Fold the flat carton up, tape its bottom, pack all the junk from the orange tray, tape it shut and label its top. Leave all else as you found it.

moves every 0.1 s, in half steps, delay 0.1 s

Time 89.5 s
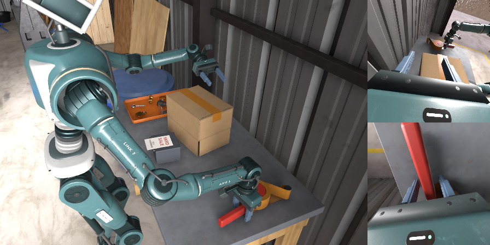C534 R552704407501600501446500584050e484637376 L539635528546534418413500451070e439629569

R501396501501498501500 L500498500
R500390508510488505500 L494490503499500499500
R495416521519476509500 L490484507
R492446542532462514500 L479482516496498498500
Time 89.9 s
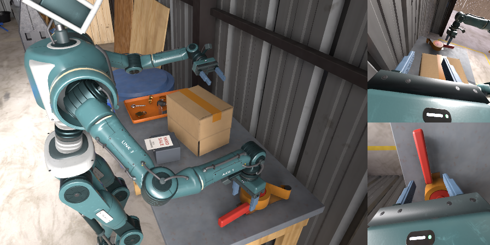C534 R552686408499600505441495581070e484632372 L538634528546533418413500451070e439629569

R489462565543450517500 L466482525494498497500
R488464590549444515500 L449494536494498497500
R487458607552446509500 L437508544494498497500
R483452621554450505500 L430518551494500497500
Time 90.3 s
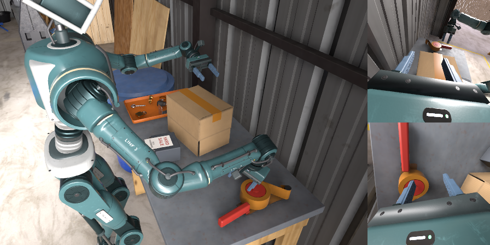C534 R549677424481593533419467548070e489631377 L530632534548530418414500449070e432631574

R483446627557454502500 L424526553494500497500
R484444628558458498500 L423532555494500497500
R484444628558460495500 L421536553494500497500e417518525
R485444625560462491500 L424538553494500497500e418512520
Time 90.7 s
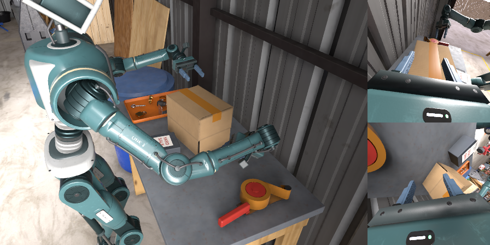C534 R545665450465573559410456502070e494634390 L513638546550525417414500449070e415638580

R485446622563466489500 L426540552494498497500
R487448610569470486500 L434536547494498497500
R487454593570474485500 L443532539494500497500
R493462569570480482500 L458524528494500497500
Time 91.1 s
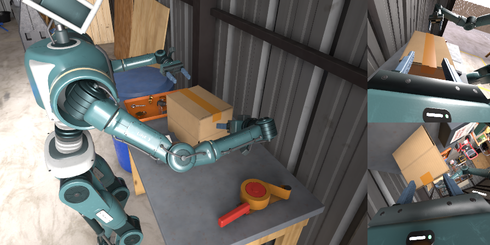C534 R542654475453543577412473461070e497636406 L498645556552521417415500447070e399640583

R495470548566484483500 L472518520494500497500
R498484524542490489500 L485508511
R498496507514498495500
hold
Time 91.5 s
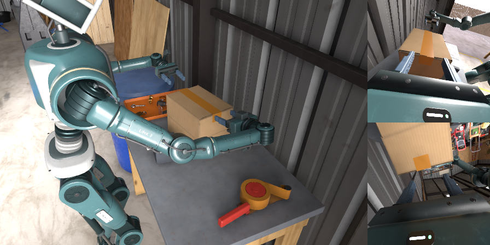C534 R541649484447517583415500447070e498637417 L493649560552517416415500447070e393641583

hold
hold
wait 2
L501500501
hold
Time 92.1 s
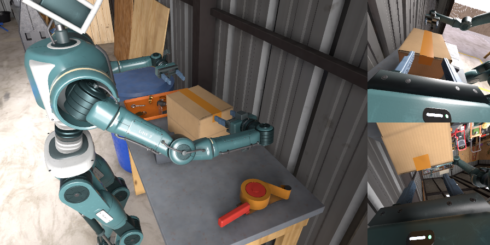C534 R541649484448517584415500447070e497637416 L493648560552517416415500447070e393641583

hold
hold
R500504500 L500504500
R500516500e503512497 L500516500e497514503
R501532501e503530497 L500534500e497530503
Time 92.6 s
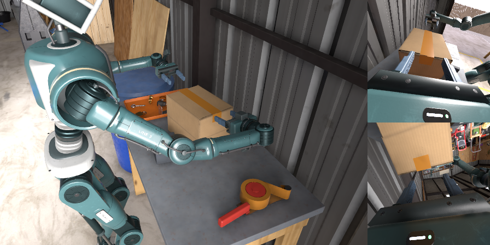C534 R541649484448517584415500447070e497637416 L493649560552517416415500447070e393641583

R501546501500500500500e500542500 L500546500e499544501
R500554500e500544503 L500554500e500548497
R500552500e500542503 L500552500e500546497
R500542500e500542500 L500542500e500542500
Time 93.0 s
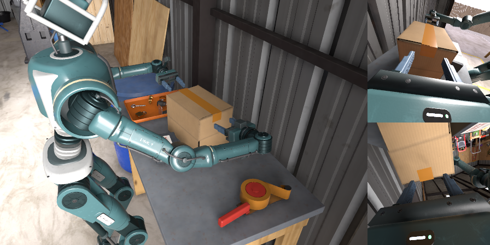C534 R541660484448517584415500447070e498645416 L493660560552517416415500447070e393650583

R500540500e500542500 L500540500e499542501
R500540500e500542500 L500540500e499542501
R500538500e500542500 L500538500e499542501
R500526500e500540497 L500526500e498536504
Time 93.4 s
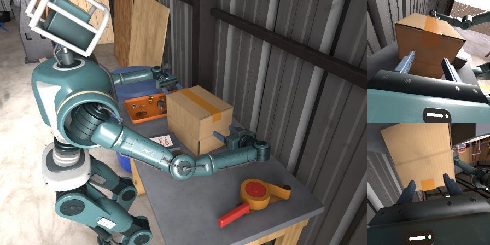C534 R541669484448517584415500447070e498654416 L493669560552517416415500447070e393659583

hold
L500502500
hold
hold
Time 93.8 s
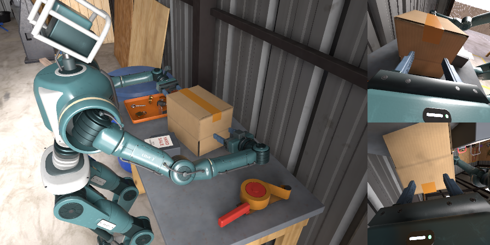C534 R541670484448517584415500447070e498659416 L493671560552517416415500447070e393663584

hold
R493514522500498500500 L509514483500496500500
R487526542500496500500 L520524468500494500500
R485528549500494500500 L523526463500496500500
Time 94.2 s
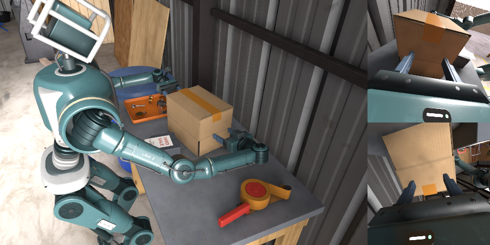C534 R540673487447517583416500446070e498659417 L494673558553517417416500446070e393664583

R487520539 L523518468500496500500
R487510531500498500500 L518510472
R486504523 L514504477
R492500512 L508500488
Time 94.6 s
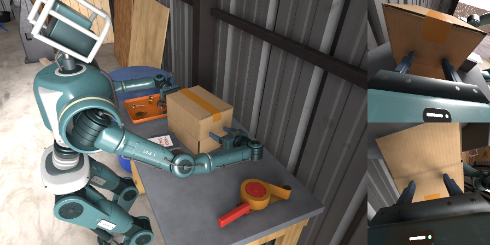C534 R537676495445517582417500444070e497659423 L499676551555517419417500444070e395667580

hold
hold
R494500505 L506500495
R493500510 L506502492
R491500511 L507502490
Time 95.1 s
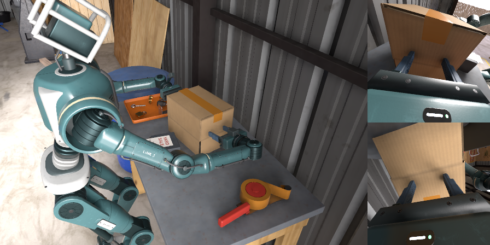C534 R537676495446517582417500445070e497660423 L499676551555517418417500444070e396668580

R490500512
R490480512497498508500 L507480490495498507500
R491444511489498521500 L507444490485498519500
R490426509485498530500 L507426490478496526500
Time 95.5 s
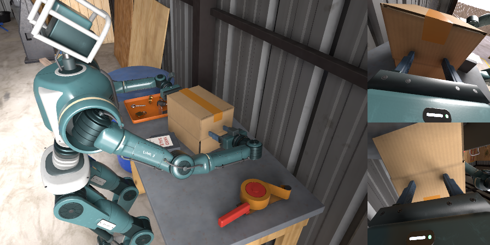C534 R537675495446517582416497445070e497660423 L499675551554517418417497445070e396667580

R490434509483500535500 L506434489475496529500
R490448509484500536500 L508450488473496530500
R490458512483500535500 L509462489473496530500
R490464512483502535500 L509466489475496531500
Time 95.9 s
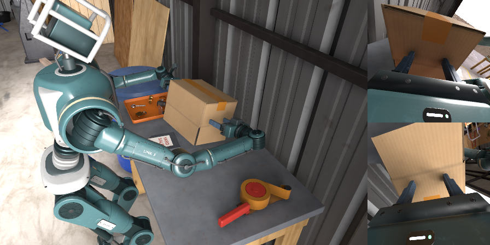C534 R537662495442514580420471447070e498657423 L499661551551513415420472447070e398663583

R490470512484502533500 L508472488476496530500
R488476511483502535500 L506478486476496530500
R490480512483502535500 L506484486476496533500
R488488511483504535500 L506490486476496533500
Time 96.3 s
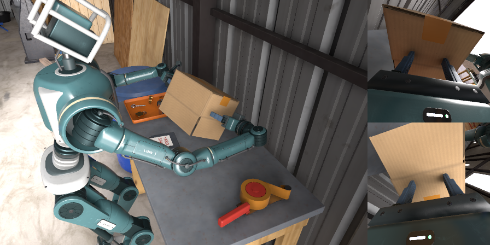C534 R536655495441509580430445454070e499657423 L500655551550508414429446454070e399661584

R490492509482504533500 L506494486477496532500
R490496509482504533500 L505500485477496532500
R491500511482504533500 L506502486479496533500
R491506511482504533500 L505508485479498533500
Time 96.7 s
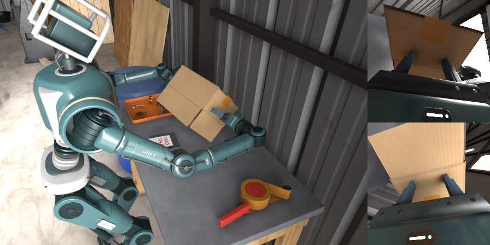C534 R536654494441504581445424465070e498658422 L500653550550504413445424465070e399661585

R490510509480504535500 L505512485479498533500
R488510511479504533500 L505512485479496533500
R488504511480504532500 L503504486479496533500
R490496509480504532500 L502498485479498533500
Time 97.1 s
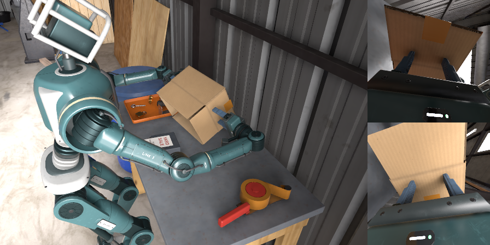C534 R535655493444501583466409478070e496661421 L500655550552501414465409478070e398661585

R490492509479504533500 L504494483479498533500
R490494509479504533500 L504494483479498533500
R488496511479504530500 L504494483479498533500
R490498509479504530500 L505496485480498532500
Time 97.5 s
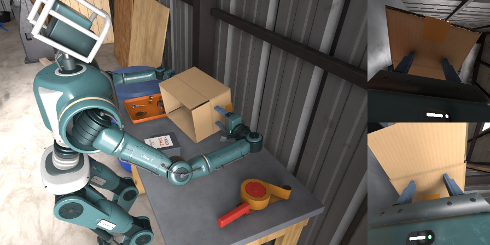C534 R535654493447499585489401492070e495663418 L500654550553500415488401493070e396660586

R490502509479504533500 L505500485479496533500
R488504511479504533500 L505502485480496535500
R487506509477504532500 L502502485480498532500
R487508509477504532500 L504506483480498532500
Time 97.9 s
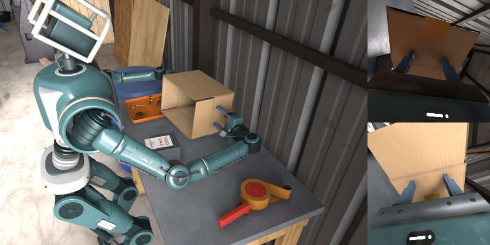C534 R535654492450499586513401507070e494665416 L500654549556501417513401508070e395658587

R490514509477504532500 L504510483480496535500
R490516509477504532500 L505512485480496535500
R488518511477504532500 L505514485480496535500
R488516511476504530500 L505512485482498533500
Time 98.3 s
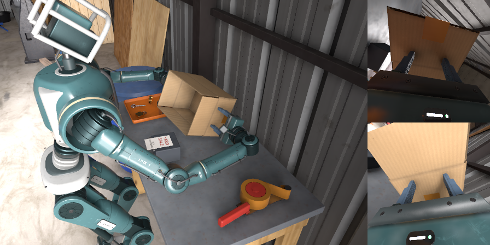C534 R534656492453502588537409521070e492666413 L500657549557503418536409522070e393656588

R488514511476504530500 L504510483480498532500
R487514509476502530500 L505510485480498535500
R488514511477502532500 L505508485480498535500
R488516511476502533500 L506512486480496535500
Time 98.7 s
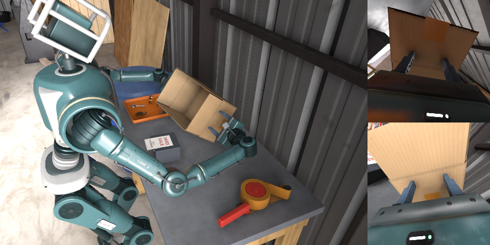C534 R534659491455506589557425533070e491667410 L500660548558507418556425534070e393654590

R487518509476502530500 L506514486482496533500
R487522509476502530500 L506518486482498533500
R488528511477500532500 L506522486483498535500
R488532511477500532500 L506528486483496535500
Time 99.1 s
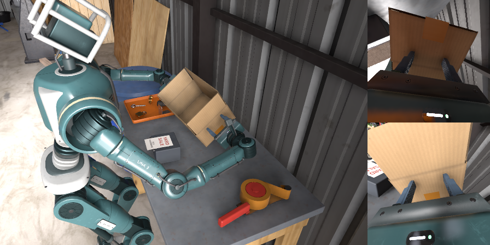C534 R534663490456511589573446542070e491667408 L499663548556511418573446543070e394652591

R487534512476500530500 L506532486483496535500
R487528512481500523500 L506526486485498528500
R490514512490498512500 L508512488
hold
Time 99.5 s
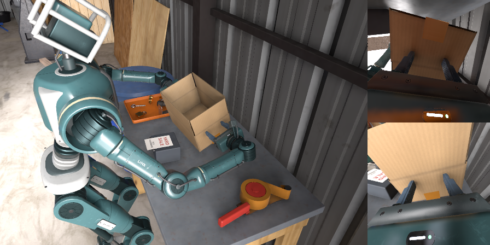C534 R533669490455515588583470548070e491667407 L499670548554516417583470548070e395652591

R490500512500498500500
hold
hold
R488506514498498504500 L506502486497498503500
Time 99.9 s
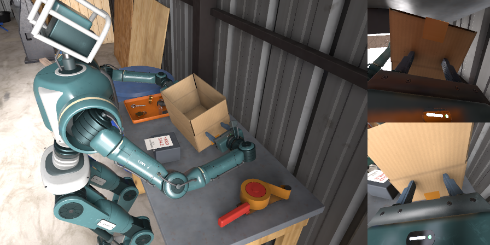C534 R533670490455515588583472548070e491666407 L499670548553516417583472548070e396652591

R490524512489498515500 L506520486492498515500
R490544512482500525500 L508542488485498528500
R488566514479500530500 L508566488484498533500
R487576512480500529500 L508574488486498532500
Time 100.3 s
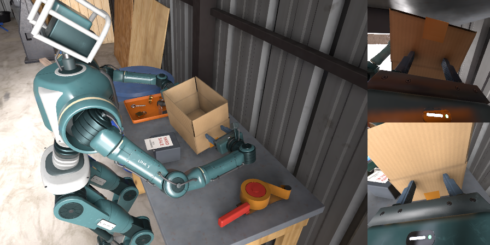C534 R533675490454517587586484549070e492666408 L499675548552517416586484549070e397653590

R490558512486498518500 L506554486491498519500
R490530512 L506530486
R490522512
hold
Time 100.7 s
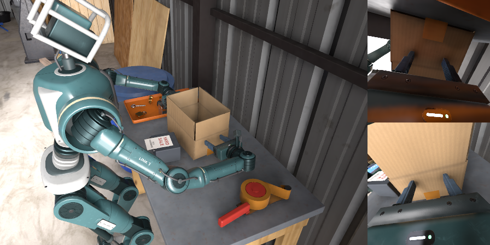C534 R533684490451518585587499550069e492666412 L499686548549519415587499550070e400656587

hold
hold
R489502497 L492494494
R487488480 L476482503e467498506
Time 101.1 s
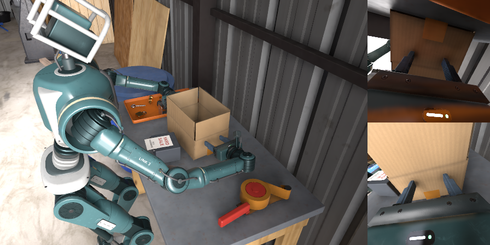C534 R533685490451518585587499550070e492666412 L499686548549519415587499550070e400656587

R490474466 L465470513
R496470463 L464472520
R498482477 L478482515
hold
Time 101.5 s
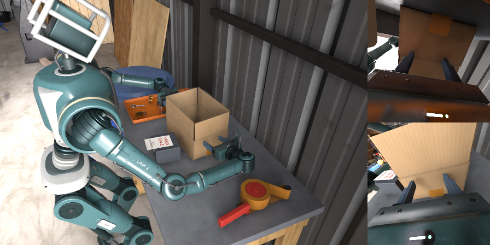C534 R531681484451519585586500550070e490667405 L493681550550519415586500550070e393654589

hold
hold
R500496500 L500496500
R500484500e500486497 L500484500e499484501
R500468500e500468497 L499468501e499468501
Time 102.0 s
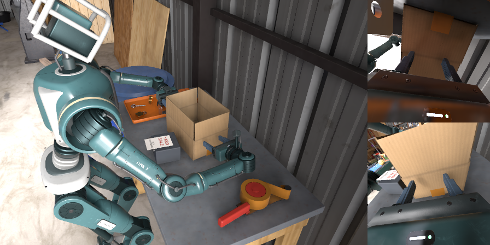C534 R531680483451519585586500550070e490667404 L492680550549519415586500550070e392653590

R500454500e501458499 L499454501e499456501
R500450500e500458497 L500450500e499456501
R500456500e499460499 L500456500e500460500
R500458500e500460500 L500460500e500460500
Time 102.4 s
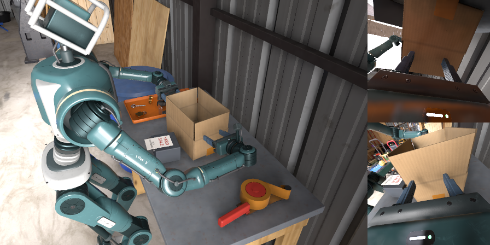C534 R531671483451519585586500550070e490660404 L492671551550519415586500550070e391645590

R500462500e499460501 L500462500e501460499
R500460500e500458500 L500460500e500458500
R500462500e500460500 L500462500e500460500
R500468500e499462501 L500468500e501464499
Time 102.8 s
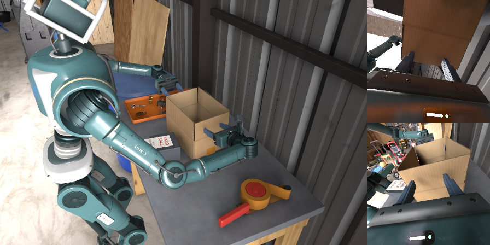C534 R531662483451519585586500550070e490651404 L492662551549519415586500550070e392636590

R500484500e498472504 L500484500e503476497
R500498500
hold
hold
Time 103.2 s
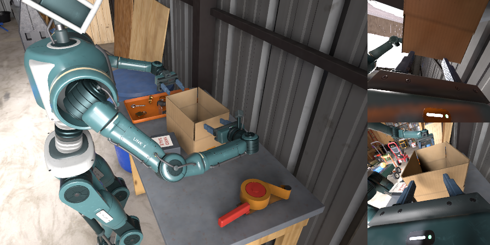C534 R531658483451519585586500550070e490645404 L492658551549519415586500550070e392631590

hold
R503498492 L504508529520492525528
R508498482 L507518564540486550500
R513500472 L511520604548480556500
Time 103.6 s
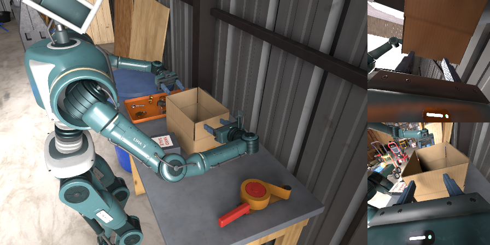C534 R531658483451519585586500550070e490645404 L492659553549527417585503552072e392629591

R514500465 L511524628547478554500
R516500464 L512522644546476550500
R516500464 L513520645545476546500
R514500462 L513520645546474545500
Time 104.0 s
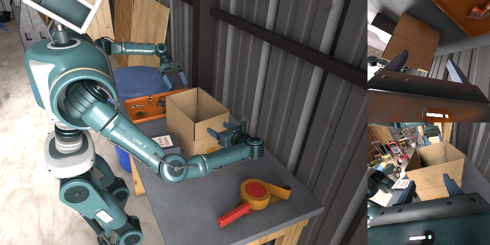C534 R534658476451519585586500550070e491643402 L495664578540571442572514567098e399616595

R514500462 L511520642552470545500
R513500469 L506514619556466544500e573458488
R511498479 L503510589555468539500
L501504548536480524500
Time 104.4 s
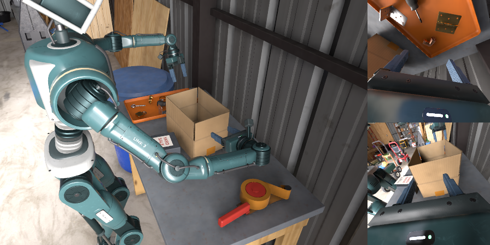C534 R537658468451519585586500550070e492641400 L497668607521596480552507585098e415609593

R500500497 L499504514514492509500
L500502500
R500500500
L500508500
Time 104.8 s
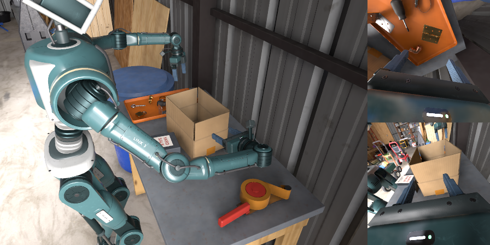C534 R538658467451519585586500550070e493641400 L497668614511599497543498590098e419606592

L491550508
L481596518
L476620524
L479614522
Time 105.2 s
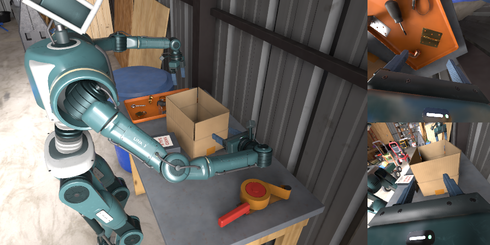C534 R538658467451519585586500550070e493641400 L495679616511599497543498590098e419611591

L488600514
L497584506
L503560500
L504536499
